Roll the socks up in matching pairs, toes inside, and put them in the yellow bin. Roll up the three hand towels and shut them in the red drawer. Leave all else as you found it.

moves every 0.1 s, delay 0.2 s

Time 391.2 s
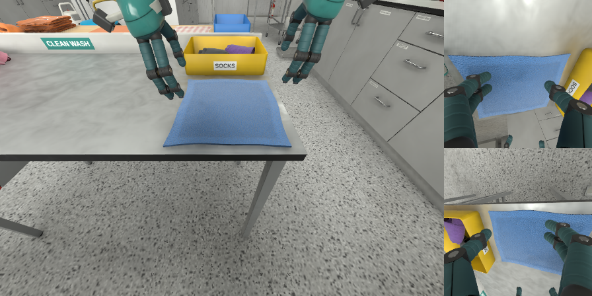C548 R537531341490595529496529404089t500446645i512553647m488553647e591439281 L477536336520595523502477597089t500554646i512448647m488447647e408453283 E500548

R482515489 L509514497500499503500
R483523489499499499500 L508520494500499502500
R485529490500500497500 L507523493500499502500
R489527493500501497500 L506520494500500502500
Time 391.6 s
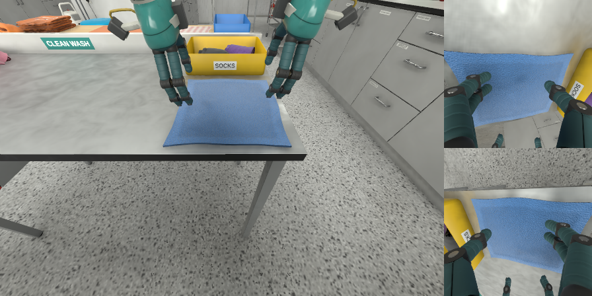C548 R528537336486595526499526404089t500446645i512553647m488553647e588443283 L481540335513596525500475597089t500554646i512448647m488447647e414454286 E500548

R493521495500501498500e486509505 L504514495
R497511497 L502507497
hold
hold
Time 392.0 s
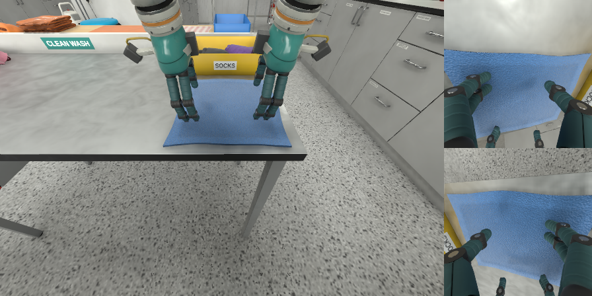C548 R523547333489596525500526403089t500446645i512553647m488553647e581448287 L483548333511596525501474597089t500554646i512448647m488447647e417458287 E500548

R500501500
R500501501
R500501501 L500501500
R500501500 L500502500
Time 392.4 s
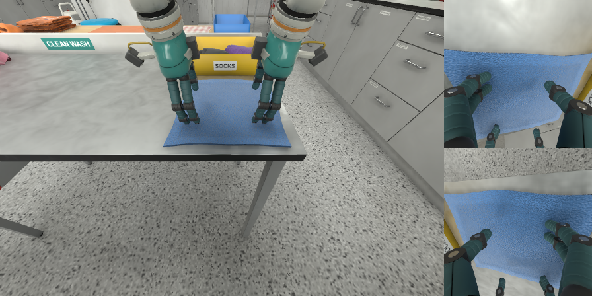C548 R523549332490596526499526403089t500446645i512553647m488553647e580449287 L483549332511596525501474597089t500554646i512448647m488447647e418459287 E500548

R500501500
R500501500 L501501501
R500501500 L501501501
R500501500 L500502500
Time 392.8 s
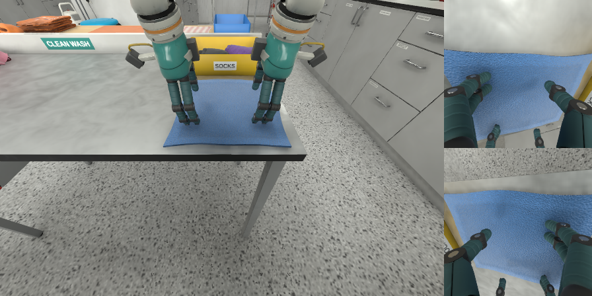C548 R523549332489596526499526403089t500446645i512553647m488553647e580449287 L483550333511596525501474597089t500554646i512448647m488447647e418459287 E500548

R500501499 L500502499
R500501496 L500501496
R500502493 L500501492i500499500
R500501490 L500501489
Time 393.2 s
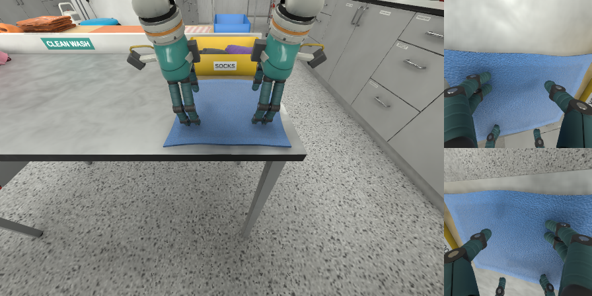C548 R523550332489596526499526403089t500446645i512553647m488553647e580449287 L484550332511596525501474597089t500554646i512448647m488447647e418460287 E500548

R500501487 L500502487
R500501487i500501500 L500502486
R499502487 L500502487
R499502487 L499503487i500498500
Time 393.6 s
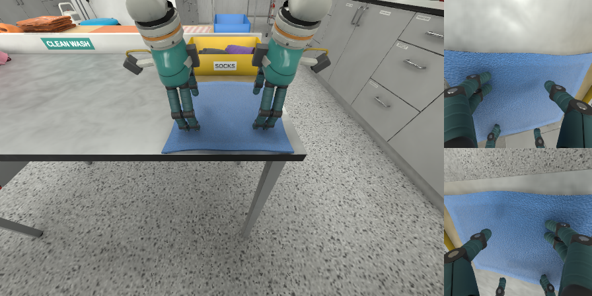C548 R523550327489596526499526403089t500446645i512552647m488553647e581448287 L484551327511596525501474597089t500554646i512448647m488447647e417459287 E500548

R500502487 L499503487i500497500
R500503487i500502500 L500504486
R500503488i500503500 L500504488
R501503491i500504500 L499504491i500495500
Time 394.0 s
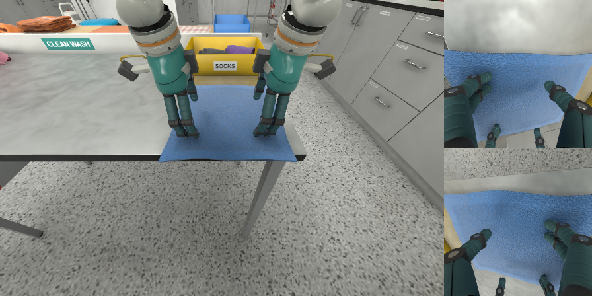C548 R522551321489596525499525403088t500446645i512551646m488553647e582448286 L484551322511596525501475597088t500554646i512450647m488448647e415459286 E500548

R501503494i500505500m500501499 L499504494i500494500
L499504497i500493500
Ri500506500 Li500492499m500499499
Ri500507500m500502500 L499504499501500501500i500491499
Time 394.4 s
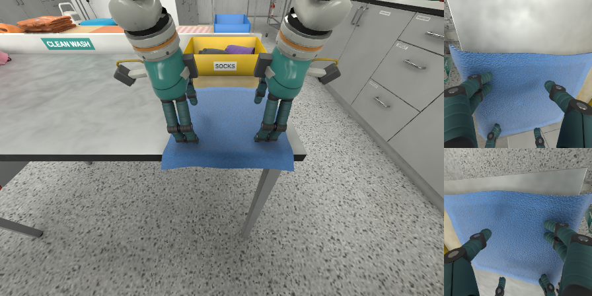C548 R522551318489596525499525403088t500446645i512550646m488552647e583447286 L484551319511596525501475597088t500554646i512451647m488448647e414459286 E500548

Li500490499
Ri500508500m500502500
Li500491500m500499500
Ri500508500 Li500491500
R500503500502500500500t500505500i500499500m500496500 L499503500t500495499i500502501m500505500
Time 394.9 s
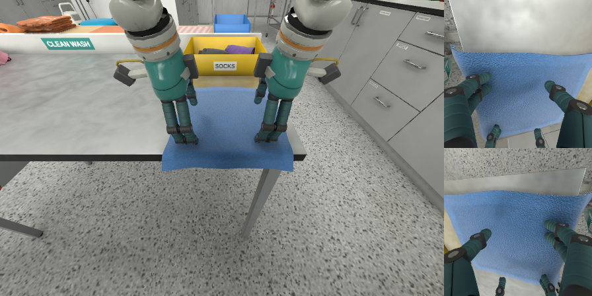C548 R522551318489596525499525403089t500446645i512551646m488553646e583447286 L484551318510596525501475597089t500554646i512448646m488447646e415459286 E500548

R501499499t500506500i500496500m500494500 L499499499502500500500t500495500i500506501m500506501
R501495497503500500500i500495500 L498495498503499500500
R501491495505500500500i500495500m500494500 L498492498505499500500t500497500i500506500m500506500
R501489492506499500500m500495500 L499490495506500500500
R501492488507500499500t500501500i500497500 L500492489507500500500
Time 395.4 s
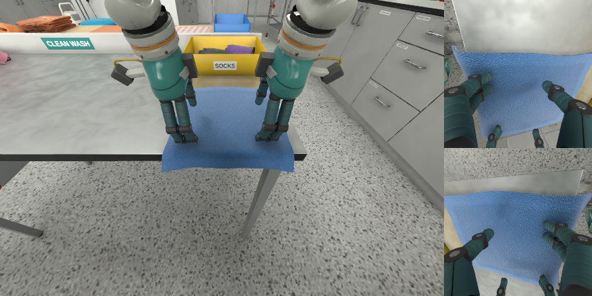C548 R523550317490596526499526404080t500451645i512548646m488549646e584447286 L483550318510596526500474596081t500550646i512452647m488452647e414458286 E500548

R500496485507500499500t500502500 L500496485507500500500t500498500
R499498483507500500500t500499500 L499499482507500500500t500498500
R500499482507500500500t500503500i500496500m500496500 L499499481507500500500t500497500
R500499481508500500500i500499500m500500501 L500499481507500500500t500499500i500503500m500503500
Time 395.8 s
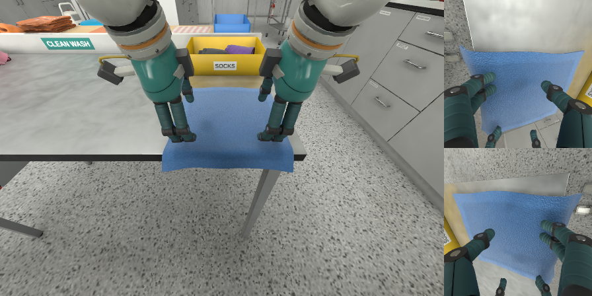C548 R523546312490593536500536407075t500452645i512545646m488544646e586445285 L483547314510593536500464593075t500548645i512456646m488456646e412457285 E500548

R500500481508500500500i500498500m500498500 L500500480507500500500t500499500i500501500m500501500
R500502481508500500500i500501500m500502500 L500502480508500500500
R500503482509500500500m500501500 L500504481509500500500i500499500m500499500
R500506481510500500500 L500506482510500500500
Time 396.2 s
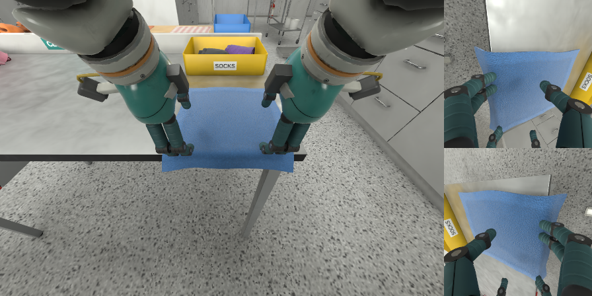C548 R523546304490588546500546411071t500455645i512543646m488543647e587449285 L483546305511588546500454589072t500546645i512457646m488457646e411460285 E500548

R499508481511500500500i500501500 L500509482511500500500
R499511482511500500500 L500511484511500501500
R500512486511500500500 L500512487510500500500
R500513491510500500500 L500513491509500500500
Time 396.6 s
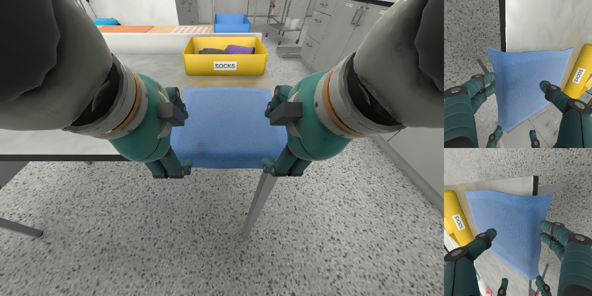C548 R523548296490580559500559419071t500455645i512543646m488544647e584458286 L483548298511580559500441581072t500546645i512456646m488456646e413468285 E500548

R500516494509500500500 L500516495509500500500
R500518496508500500500 L500518498508500500500
R500518498507500500500 L500518499507499500500
R500515504506500500500 L500515504506500500500e509513499
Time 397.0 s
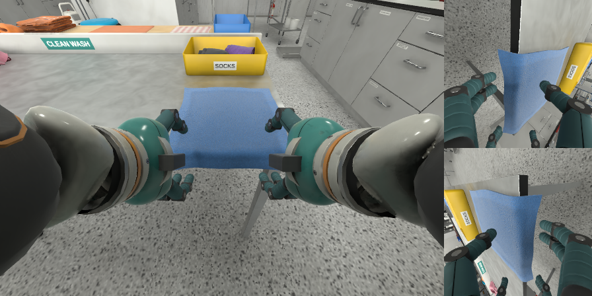C548 R523553292490571570500570429071t500455645i512544646m488544647e579471287 L483554294511571570500430571072t500546645i512456646m488456646e418479285 E500548

R500511510504500500500 L500511510504500500500e505505500
R501506515503500500500 L500505515503500500500
R500502516 L500502515
R500500513 L499499513
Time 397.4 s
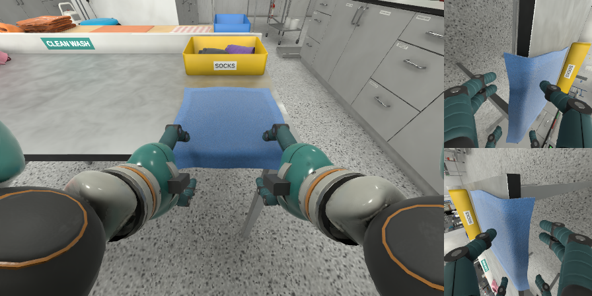C548 R523559294490564576500576436071t500455645i512544646m488544647e577479287 L483560296511564576500424565072t500546645i512456646m488456646e421485284 E500548

R500498509 L500498510
R500498505 L500499505
L500500501
hold
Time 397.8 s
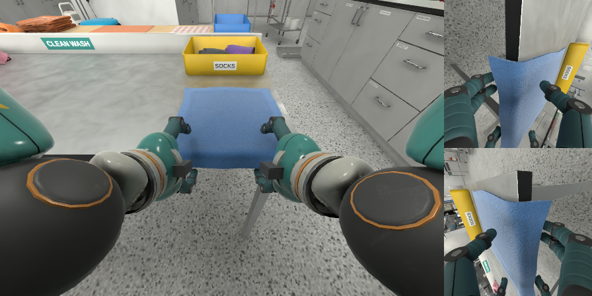C548 R523560299490563577500577437071t500455645i512544646m488544647e578477287 L483560301511563577500423564072t500546645i512456646m488456646e420483285 E500548

hold
R500499499t500505500i500495500m500495500 L501498499t500495500i500505500m500505500
R500497498499500500500 L501497499
R500497498t500505500i500495500m500495500 L501497498t500495500i500505500m500505500
R500498498t500505500i500495500m500495500 L500497498500500501500t500495500i500505500m500505500
